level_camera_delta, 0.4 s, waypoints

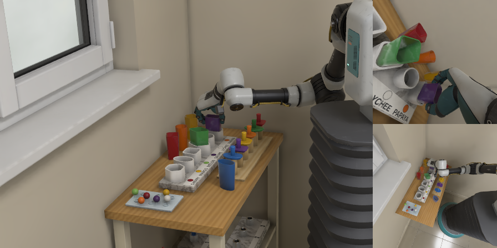R 58 715 1992, 20 85 49, -93 1 37, 49, tips 15 13 125, 24 78 126, 6 78 126, -10 42 56, -22 42 51. Base. Camera 809, -2 34 94, 100 5 0

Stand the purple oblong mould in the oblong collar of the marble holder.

R500479498500499500515t500493500i500508500m500508500r500499502l500498504 B500500500
